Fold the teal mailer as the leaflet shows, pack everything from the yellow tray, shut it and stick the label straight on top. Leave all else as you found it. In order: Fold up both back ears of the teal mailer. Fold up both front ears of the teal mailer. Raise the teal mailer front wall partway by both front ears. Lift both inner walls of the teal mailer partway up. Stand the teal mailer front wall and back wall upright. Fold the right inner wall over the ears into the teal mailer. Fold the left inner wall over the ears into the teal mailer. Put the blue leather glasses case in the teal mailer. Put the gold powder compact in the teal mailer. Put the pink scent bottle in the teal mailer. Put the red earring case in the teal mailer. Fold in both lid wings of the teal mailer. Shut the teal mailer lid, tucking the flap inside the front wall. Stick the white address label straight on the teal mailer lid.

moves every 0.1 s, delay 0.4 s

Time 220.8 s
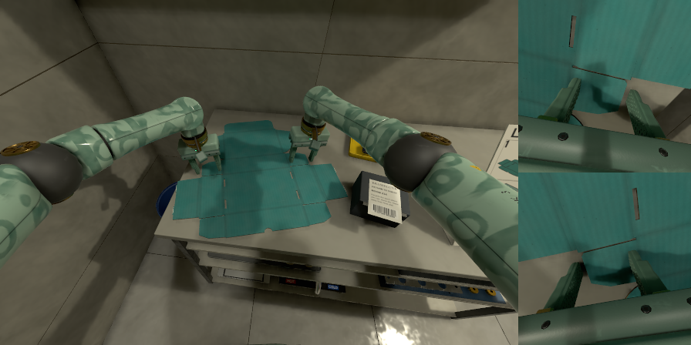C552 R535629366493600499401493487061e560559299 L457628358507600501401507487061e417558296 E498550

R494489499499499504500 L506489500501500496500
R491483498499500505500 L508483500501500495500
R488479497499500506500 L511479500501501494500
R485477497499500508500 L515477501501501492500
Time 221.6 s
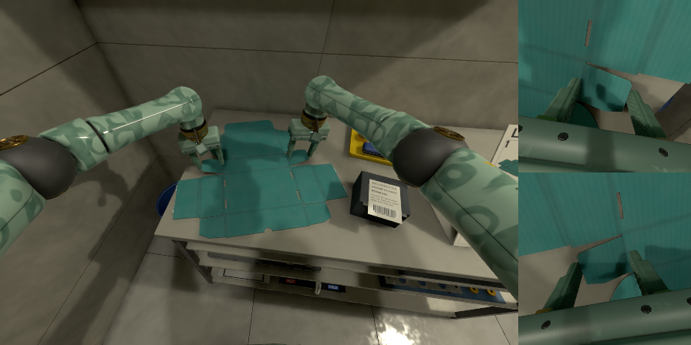C552 R533622366487599498402487488062e563557299 L460620358512599502402512487062e416556296 E498550

R472502495498499511470 L529503503501501489482
R473514495497499512500 L527514503501500488500
R476521496497500512500 L524521503501500487500
R480527497497500510500 L520528502501500490500
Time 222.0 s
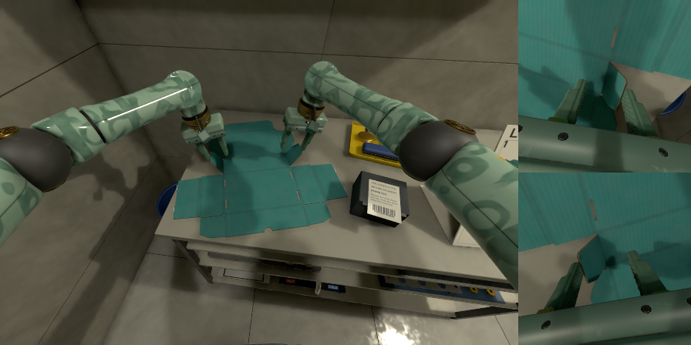C551 R525613366479598498403479488047e564554301 L468611360521598504403521487046e416553298 E498550

R480524498498500509500 L520526503501500492500
R485515496 L515515501501500495500
R490514496 L510514500501500498500
R494513499 L506512501
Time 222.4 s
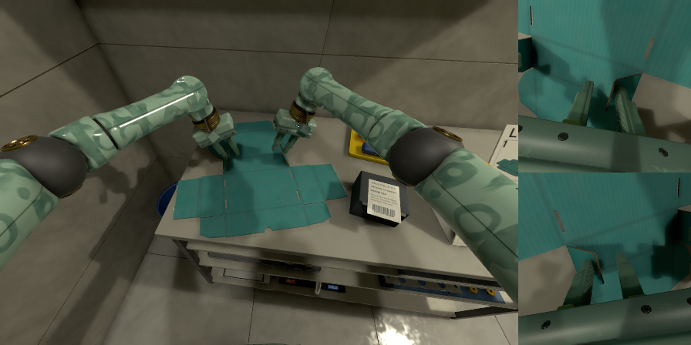C551 R515617364464593495408463488030e561557300 L478615360536593504408537488030e419556297 E498550

R497505500 L503504500
R500477500501500498500e514490504 L500477499500500502500e494485504
R503454497501500496520e528481506 L497454497500500504520e487471506
R514450486501500494500e544480503 L490450484499500506500
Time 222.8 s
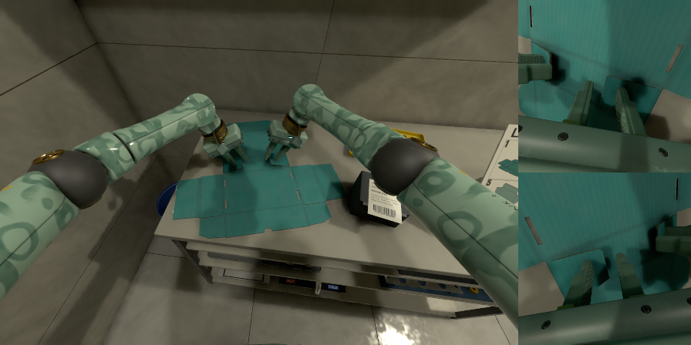C552 R508624363458591494410458488030e555561299 L484623361542591505410542488030e424562296 E498550

R525460474501500492500 L483461468498500508500
R536479463501500491500 L477479454498500510500
R542494455501500490510 L474494445498500511510
R542506452501500490500 L474506442497500510500
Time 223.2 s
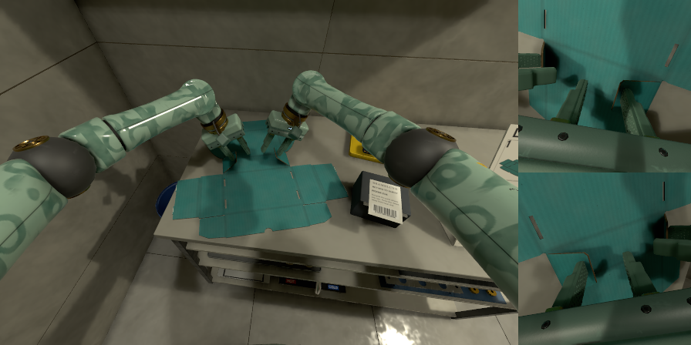C552 R509613362462592495408462488050e559557299 L484611360538592506409539488050e422557297 E498550

R540513452500500491500 L476513442497501509500
R537521452500500492500 L478521442497501509500
R534527453500499492500 L481527445498500508500
R530529455500499493500 L484528449498500507500
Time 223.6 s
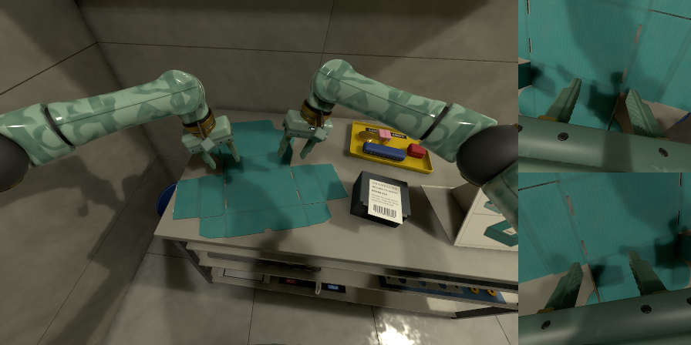C552 R524605346475597498404475488060e584553295 L474604340525597505404525487060e405548294 E498550

R525527462500500494500 L487526455498500506500
R515526477 L493526473
R504526491499500498500 L499527490
R499522498 L501522499
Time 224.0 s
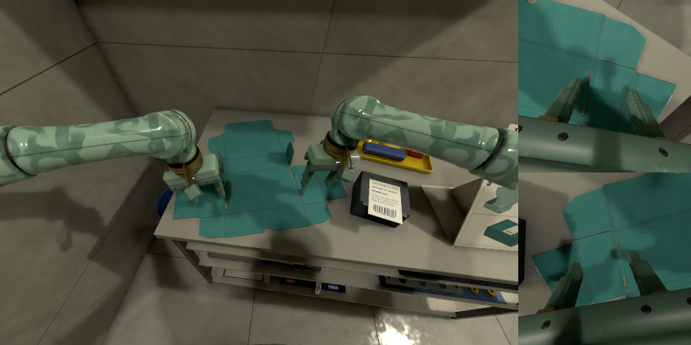C552 R538615325487599499402487487060e602554285 L464614317513599503402513487060e393548287 E498550

R499515500 L501514500
R500508499 L500508499
R500505499 L500505499
hold
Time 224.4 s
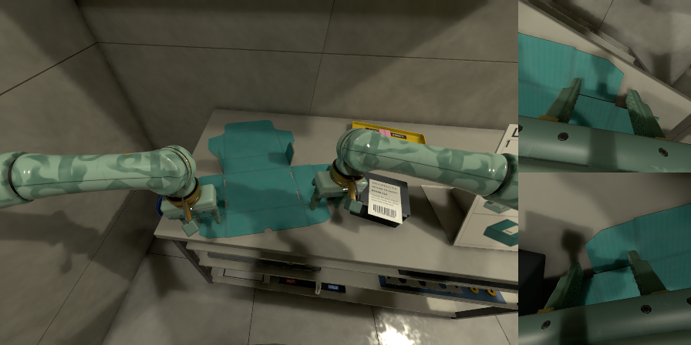C552 R543626317491600499401491487060e608559279 L462625308509600501401509487060e390554284 E498550

hold
R496502498 L505501500
R493500497 L509500501
R491500497 L510500501
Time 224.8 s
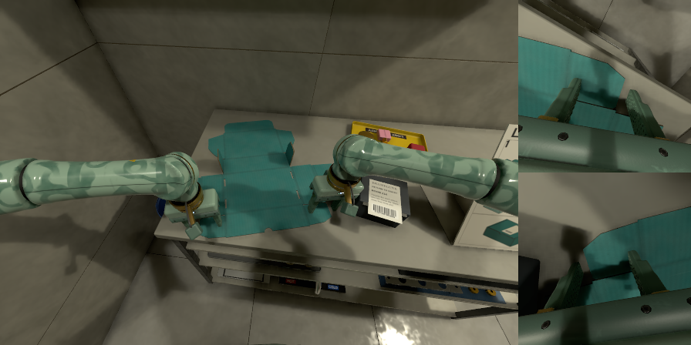C551 R543629318492600499401492487060e607561279 L462628308509600501401509487060e391556285 E498550

R492500498 L507500501500501499500
R494499499 L505499500
R495498499500500502500 L504498500
R495494499500500503500 L504494501
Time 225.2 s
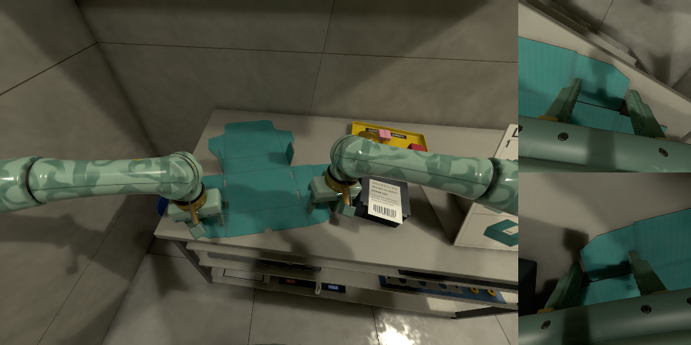C552 R541629317493600499401493487061e606561280 L464628308508600501401508487061e392556285 E498550

R494489498500500504500 L505489500501500497500
R492483497499500505500 L508483500501500495500
R489479497499500506500 L510479501501500493500
R485477497499500508500 L514476501501500492500
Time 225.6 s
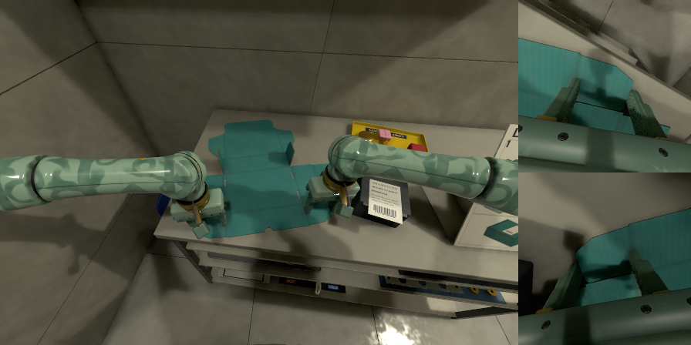C552 R541629317493600499401493487062e605561280 L465628308508600501401508488062e394556286 E498550

R481478496498500509500 L518477502501500492500
R478482496498500509500 L521482502501501492500
R475489495499499508483 L524488503501501492483
R473495495499499510500 L526495503501500491500
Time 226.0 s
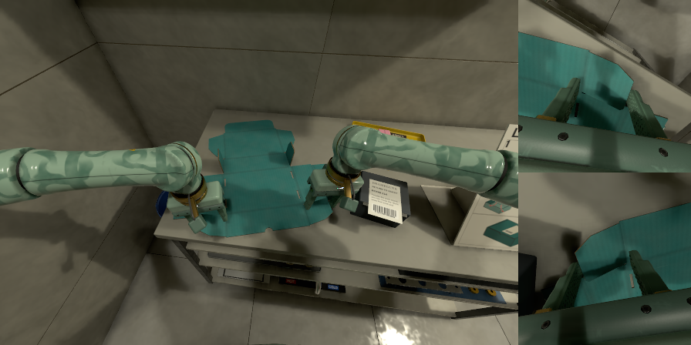C552 R539621317488599499401488488063e607558280 L467620309512599502402513487063e392553286 E498550

R471503495497499512479 L528503504501500488479
R474514495497500513500 L526513503501500487500
R476521496498500513500 L524520503502500487500
R480527496498500510500 L521527503501500489500
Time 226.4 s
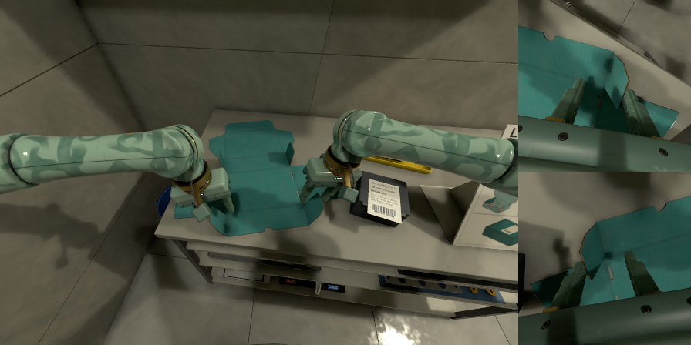C551 R533613317481598498403481488051e606555282 L473612310519598503403519488051e394550288 E498550

R480524498498500509500 L520527503501500491500
R484515497 L515516501
R490514497 L510515500
R494513499 L506513500
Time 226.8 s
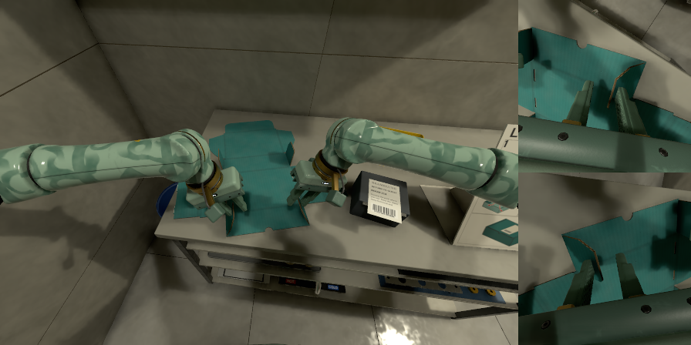C551 R521616314464593495408463488030e604560282 L485615311536593505408536488030e396555288 E498550

R498508500502501500500 L502507500501499500500
R504495499509504499500 L497495497507497504500
R510487498517507496500 L491487495515494509500
R516483499524508492500 L486483495521492515500
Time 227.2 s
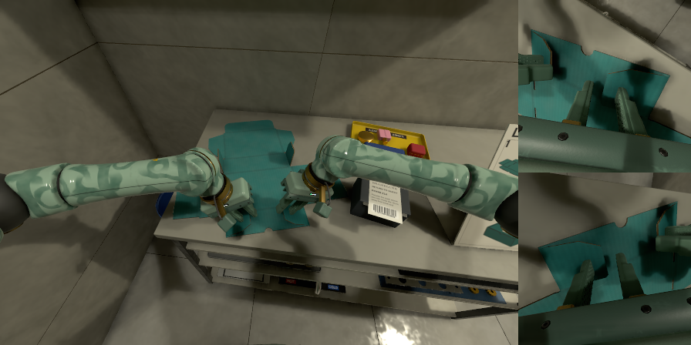C552 R515624313458591494410458489030e601567281 L491623311542591505410542489030e399564287 E498550

R519484501528508488500 L481484496524491520500
R523490503531508487500 L477489497526492522500
R525497504532507487500 L475497497527494522500
R524508504530505489500 L476508498525496520500e523514505
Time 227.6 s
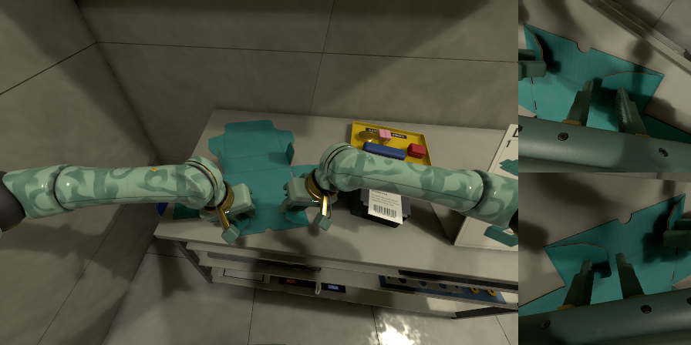C552 R517621313463592513407464488030e604567279 L488620310533592522407535489030e399563287 E498550

R519516504526503491494 L480515498522497516494e516532495
R512516502518501494500 L488515498516499511500e510535490
R504511500511500496500 L496511498510500506500e507527491
R501506499505500498500 L499506499e504514494
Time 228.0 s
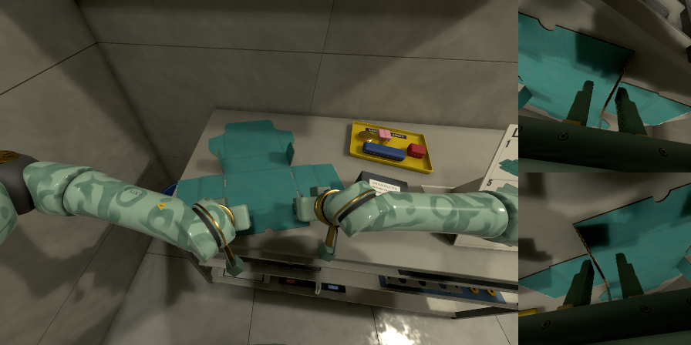C552 R527618314484581556401489487030e608568275 L479617309502581558401511488030e407559292 E498550

Le502505498
L500500500500500501500
hold
R500500500 L500500500
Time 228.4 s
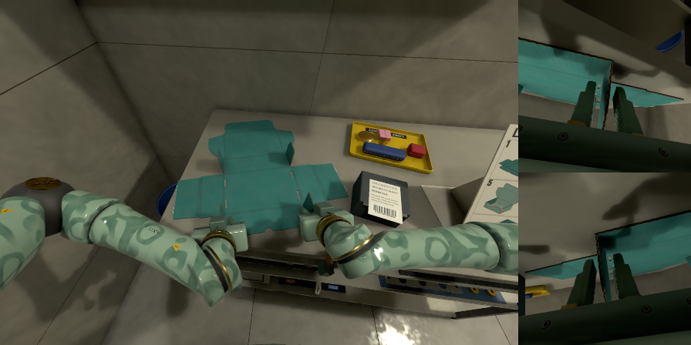C552 R531624315490567573401500487024e608576269 L474623308491567574401501488024e411571289 E498550

hold
hold
R500500500500500500476 L500500500500500500476
hold
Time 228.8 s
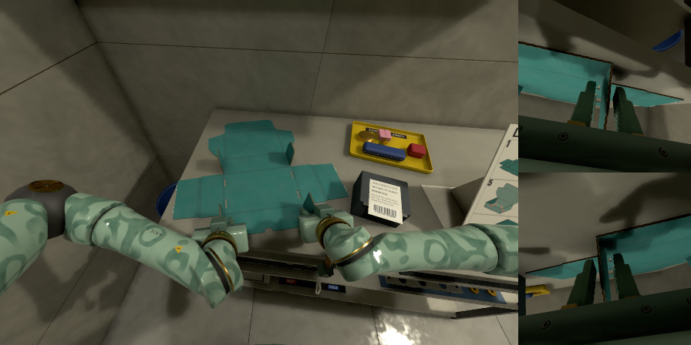C552 R531624314491567574401500487024e608577268 L474623309491567574401500488024e412572289 E498550

hold
hold
R501499501495500499500 L499499500495500499500e496499498
R501497503487500497500 L500497502486500498500e490495497
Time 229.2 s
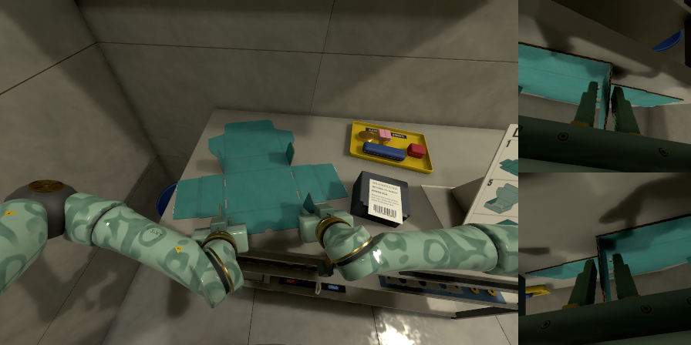C552 R531624315491567574401500487007e608577268 L474623309491567574401500488005e412572289 E498550

R501496507477500496500 L499496506476500498500
R501495509468500495500 L498495508467500496500
R500495510461500493500 L497495510461500495500
R500496512458500492500 L497496511458499495500
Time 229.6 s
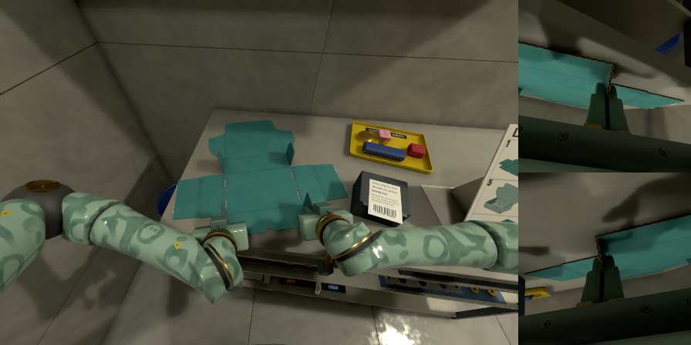C552 R531624315491571570401499487002e608576269 L475623309492571570401500488002e411572289 E498550

R500498512457500493500 L497498512457499494500e504490506
R500500512458500493500 L497500512457500494500e514497508
R500502511461500493500 L497502511460500494500e524499510
R500504511466500494500 L498504510466500495500e531501510
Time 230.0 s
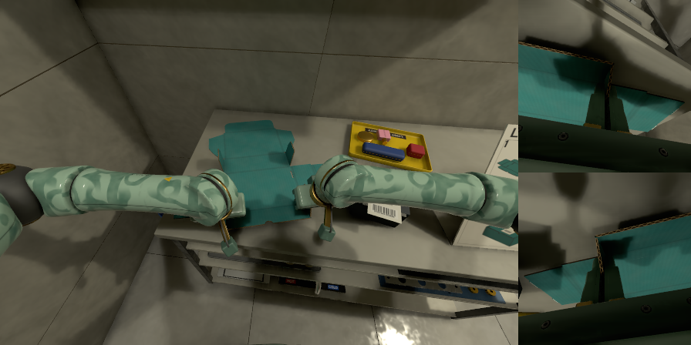C551 R531622319495593535401500487003e603566280 L475621313495593536401500488003e405564291 E498550

R500505509475500495500 L498505508474500496500e531503509
R500505505484500497500 L499505505483500498500
R500504503492500498500 L499505502491500499500
hold
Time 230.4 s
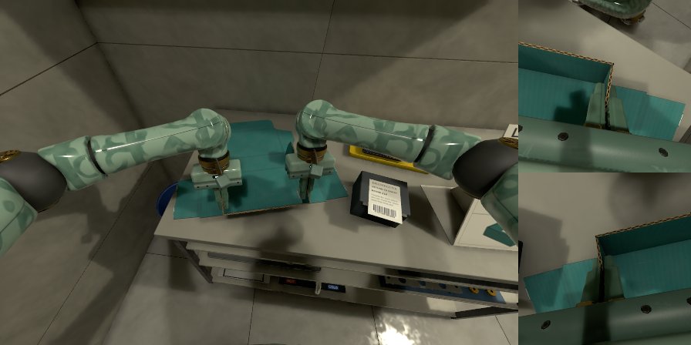C552 R530621324504594467401499488002e585558294 L474619318504595468401500487003e411560294 E498550

R501503501501500500520 L500504500501500500520
hold
L500502500500500500500
hold
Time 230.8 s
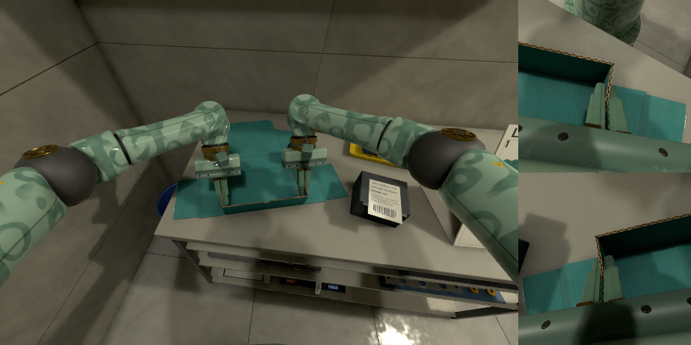C551 R530621326506584446401500488002e568557299 L474620320507584447401500487002e421560296 E498550

R500492498504500500504 L500491498504500500504
R500477498511500501500 L501477497511500501500
R502465497518500504504 L500465497518500502504
R503461497522500507500 L498461497523500501500
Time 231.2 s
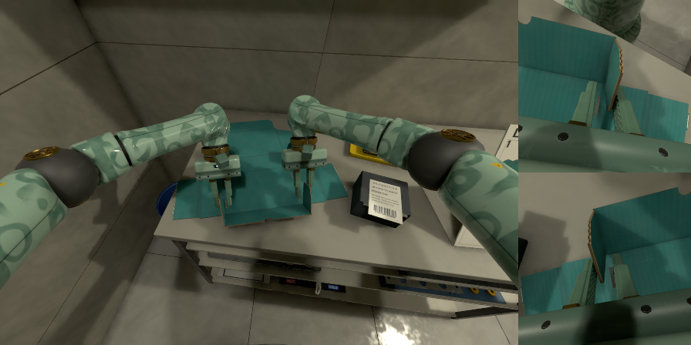C552 R530622326506584447401500488022e568557298 L474621319507585447401500487022e422561296 E498550

R509467503523500507540 L491468500524499500540
R520480512523501506500 L477481505523499500500
R530494520519501505530 L465494511519499501530
R537506527513500504500 L457505515513500501500e466510478
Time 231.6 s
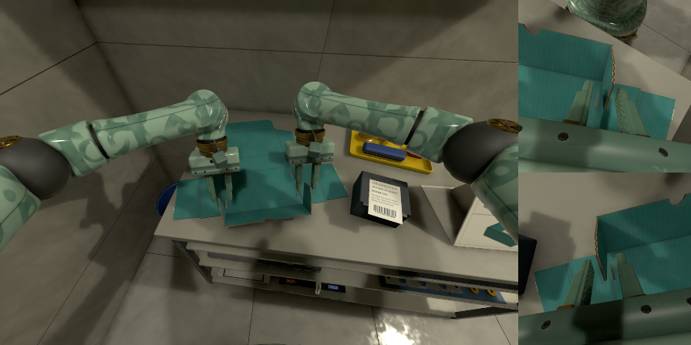C552 R531611325503593464401499488030e579552297 L474610319505594465401501488030e414555296 E498550

R538515531507500502500 L455515518507500501500
R537521532 L455522519503500501500
R531527526 L463527516
R518533516 L478532509
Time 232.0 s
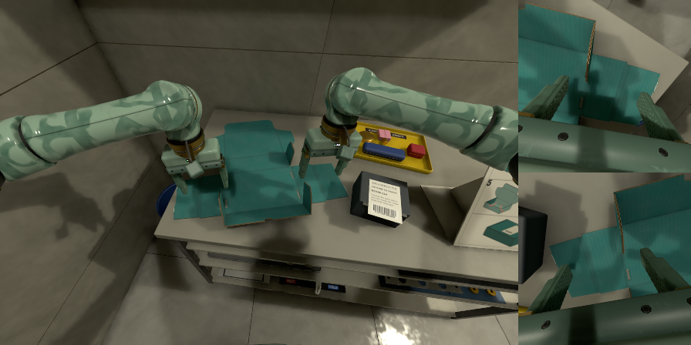C552 R540605331495600495401495487090e597549289 L462604322506600496401505487090e398550290 E498550

R507535507 L492534504
R500531501501500499500 L499530501
R498524499 L502524500
R499517499 L502516499
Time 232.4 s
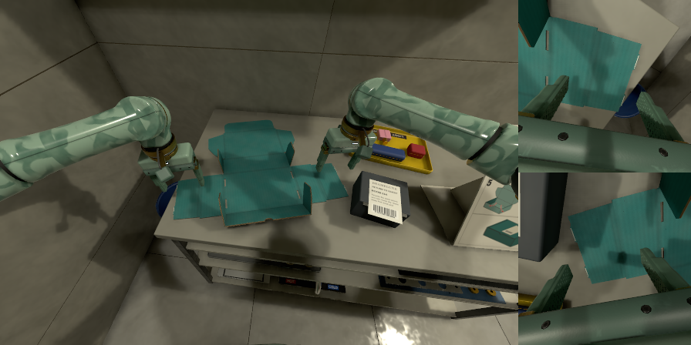C552 R555615343494600498401494487090e601555285 L445614330505600501401505487090e388557282 E498550

R500512499 L500511499
R499507500 L500507499
R499503500 L500504499
hold
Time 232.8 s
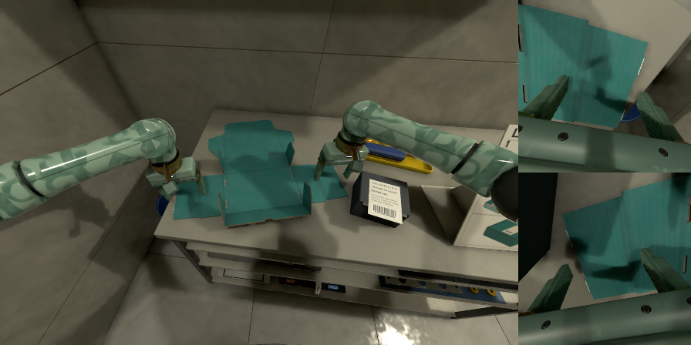C552 R555627344495600499401495487090e599562285 L445626331505600500401505487090e390563281 E498550

R500502500500500501500
L501502499500500499500
hold
hold
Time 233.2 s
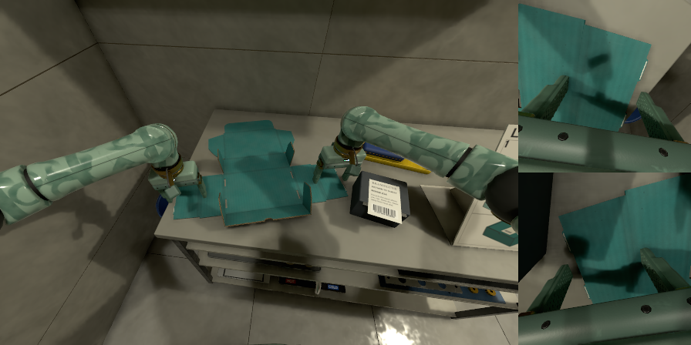C551 R555629344495600499401495487090e598564285 L445628331505600501401505488090e390565281 E498550

R495501500 L504501501
R490500500 L508500502
R489500500 L509500502
R493500499 L506500501
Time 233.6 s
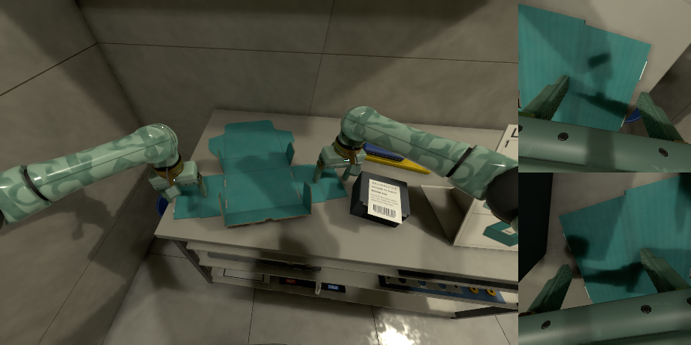C551 R555629344495600499401495488090e598564285 L445628331504600501401505488090e390565281 E498550

R496499499 L504499501500500499500
R496498499 L504498500
R496495499 L504495500
R495492498 L505492500
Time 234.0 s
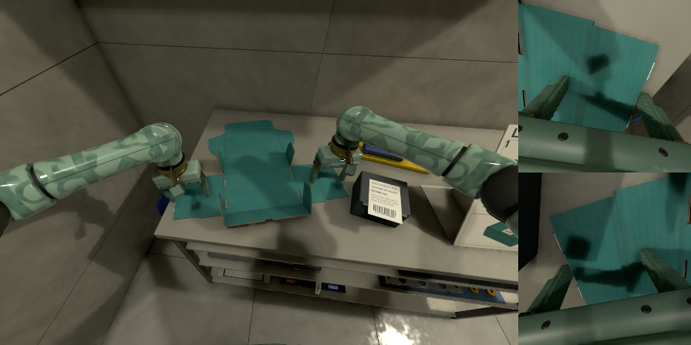C552 R553629344496600499401495488090e596564286 L447628331504600501401504487091e392565282 E498550

R494488498500500502500 L506488500500500498500
R493486499500500503500 L507485500501500497500
R491483498499499504500 L509483500501500496500
R488482497499499505500 L511482500500500495500
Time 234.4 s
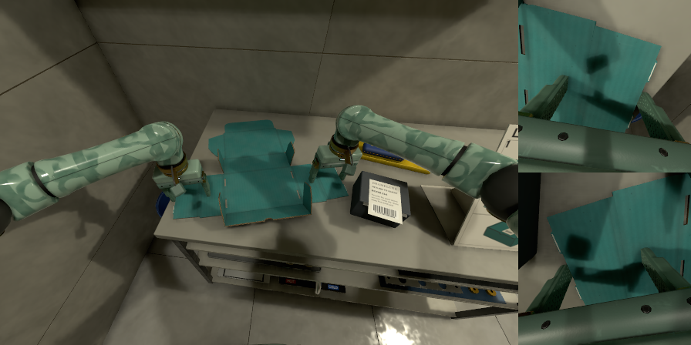C552 R552628344496600499401496487091e596563286 L447627332504600501401504487092e392565282 E498550

R486483497 L513482501
R487488497499500504500 L513486501501501496500
R497502499 L503502500501501496500
R508519501 L492518498
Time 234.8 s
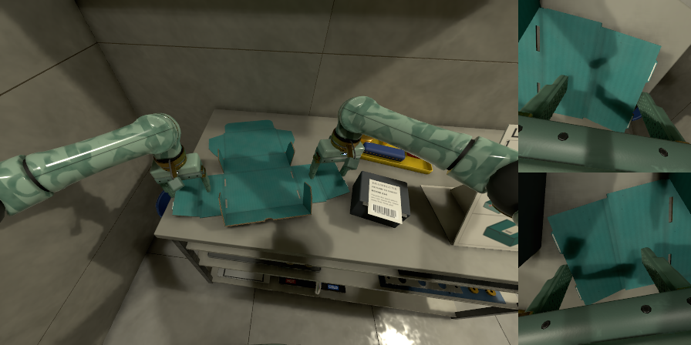C552 R551622344494600499401494487092e597561286 L449621332506600501401506487092e392563283 E498550

R511528502 L489527497
R508526501 L492525498
R502514499500500503500 L498514499500500498500
R497502498500500503500 L503502500500500497500
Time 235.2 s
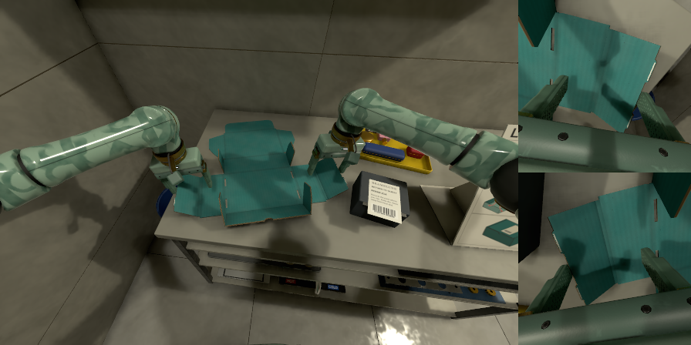C551 R550620344492600499401492487091e597559287 L450619332509600501401509487092e392561284 E498550

R493487498500500504500 L507487500501500496500
R490476498500500504479 L509476501501500496479
R490471498499500505500 L509471501501500496500
R489473497499500505461 L510472500500500495460
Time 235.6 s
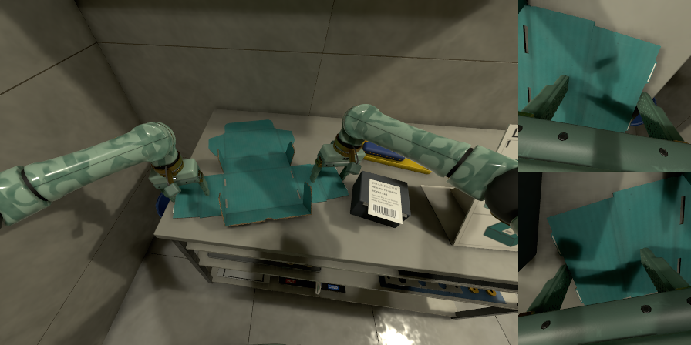C552 R553628344489599498401489487090e598564285 L447627331511599501401511488090e390566280 E498550

R490476498499499505500 L511475500500500495468
R492473499499500504470 L509473501501500496462
R489472497499500503500 L511472500501500496500
R484474496500500502487 L516474501500500498487
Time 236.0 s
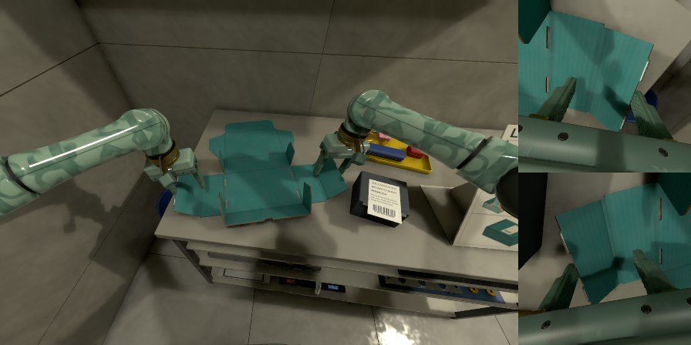C551 R551618344485599498402485488057e600561286 L449617332514599502402515487057e389562281 E498550

R477476496500500498500 L523476504499500502500
R470479495501500494500 L530479504499500506500
R465486494501500491500 L534485505498500509500
R465492494501499491500 L534491505498500509500
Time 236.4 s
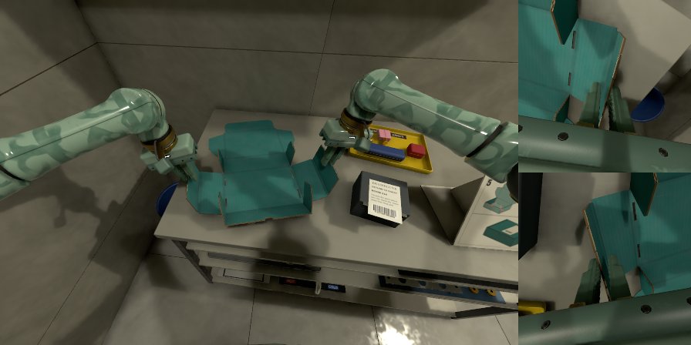C552 R547608343481598497403481488003e600556286 L453606332519598503403520487003e388557282 E498550

R474498496500499495500 L525496503499500505500
R490502498500500501500 L509501501501500499500
R516506502498500513500 L485506497502500487500
R535510505496500522528 L466510494503500478526
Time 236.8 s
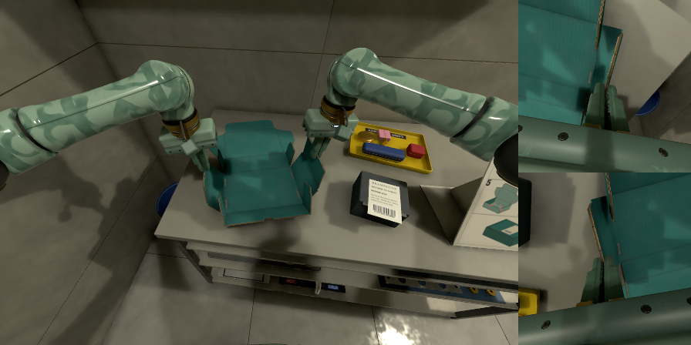C551 R535599342492600499401492488002e593549292 L465598334508600501401508487004e399550291 E498550

R541516506496500523500 L460516494503500477500
R535516506497500518540 L465515495503500482535e460527460
R524496504499500508520 L477496496
R513478501500500500500 L488478497500500500500
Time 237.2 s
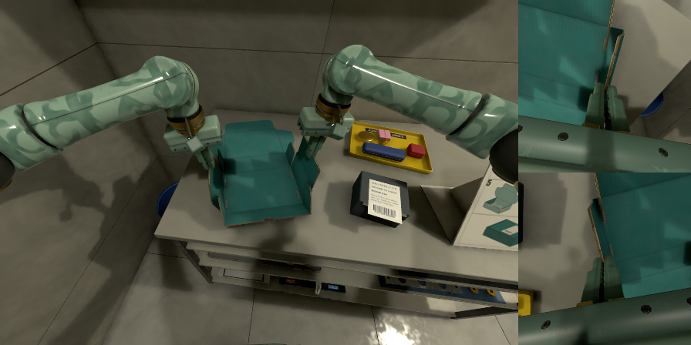C551 R536598342484599498402484487002e592548293 L464597334516599502402516487004e401549292 E498550

R505480499 L495479499
R501493499
hold
hold
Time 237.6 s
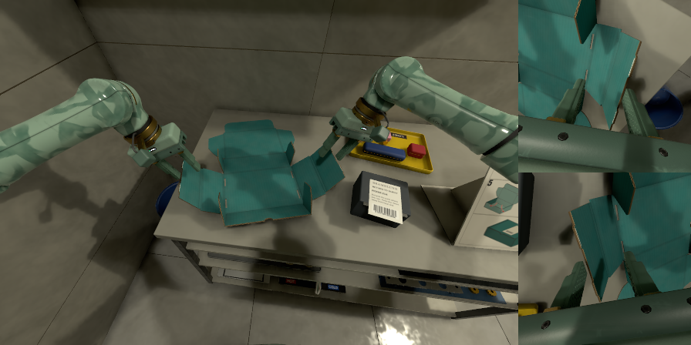C552 R547602343464593495408464488050e603555284 L452600332536593505408536488050e383558277 E498550

R492498486508490499495 L505499507503511503530
R484498472516480498500 L510499514505523505500
R482498466519476497500 L513500517506528506500
R481498466519475497500 L512500518506528506500
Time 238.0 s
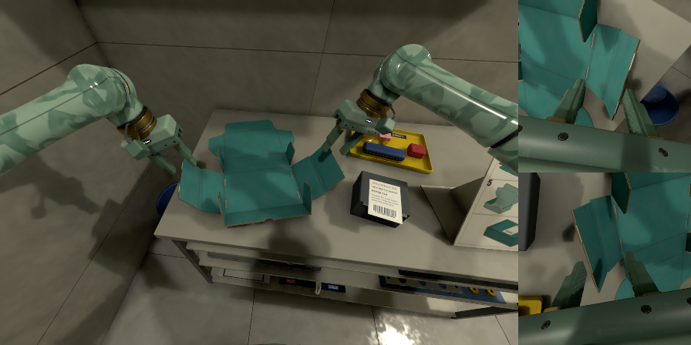C552 R548597343466594495407465488050e604552284 L451595332534594504407534488050e383555278 E498550

R480497467519475498500 L511499518507528506500
R479498467519475498487 L511499518507527506500
R478501469519476497500 L512499518507527506500
R477505472519476496500 L512500518506527506510
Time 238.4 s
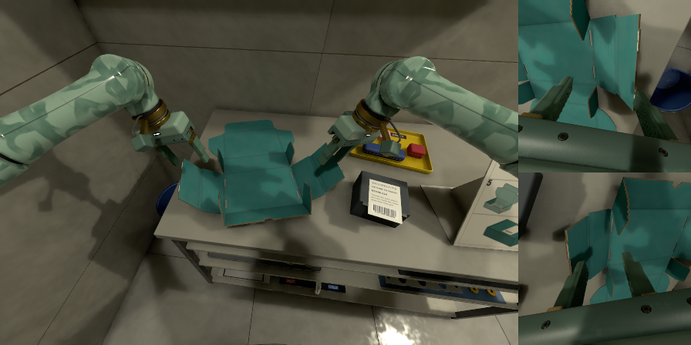C552 R542596333469595507414475455045e609554279 L455595338528596501406528521080e390555284 E498550

R475510475520476495500 L511502518506528506500
R474513477520478494500 L510504518506528506500
R472514478520478494500 L509508518505528506500
R471514478520478494500 L508511518504528506500
